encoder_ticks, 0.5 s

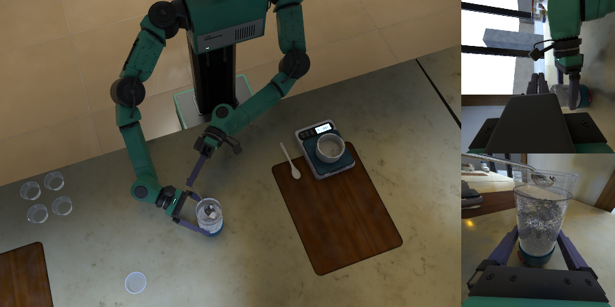R joints 73 49 -118 52 34 49 -130, 653 -251 60, 65 72 -24, 74 -67 0, 74. L joints 65 -3 -93 67 -30 -28 23, 555 -278 169, 70 -71 -11, -21 -5 -98, 2. Torso joints 671. Camera 1028 -318 1363, -40 14 -91, 33 94 0
2878,2605,709,2643,2440,2606,574,74,2787,2013,985,2814,1706,1730,2305,2,671

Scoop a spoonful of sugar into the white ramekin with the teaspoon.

2877,2604,708,2641,2440,2606,576,68,2751,1994,996,2710,1360,1742,2445,0,671
